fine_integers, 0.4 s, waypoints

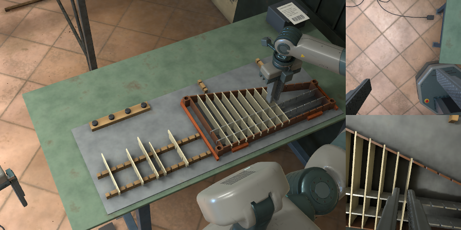R 448 -566 63, 0 1 -100, -21 -98 -1, 16. L 505 363 239, 0 0 -100, 0 -100 0, 128. Base. Camera -139 324 1257, 49 -38 -79, -61 -79 0
44787,-56570,6277,-31177,3288,-64,1581,50485,36306,23862,-31414,-11,35,12800,0,0,0

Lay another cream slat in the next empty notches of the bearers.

48186,-40568,9099,-31186,3264,-41,1581,50515,36354,23834,-31421,-11,43,12800,9,-1,4
